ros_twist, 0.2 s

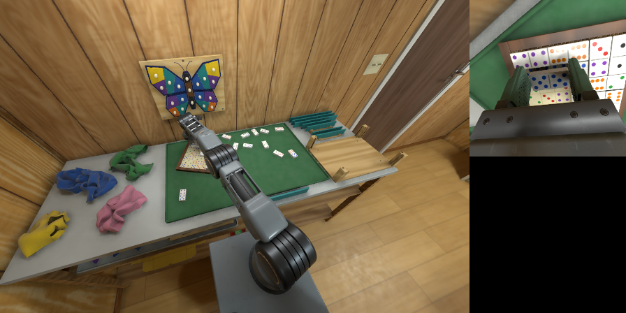R 732 167 64, 29 -11 -95, -39 -92 -1, 56. Base. Camera 15 145 689, 64 -19 -75, -28 -96 0

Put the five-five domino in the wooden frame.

twist: {linear: {x: 0.005, y: -0.008, z: -0.034}, angular: {x: -0.01, y: -0.02, z: 0.00}}
gripper: {position: 0.046}
cmd_vel: {linear: {x: 0.000, y: 0.000}, angular: {z: 0.00}}
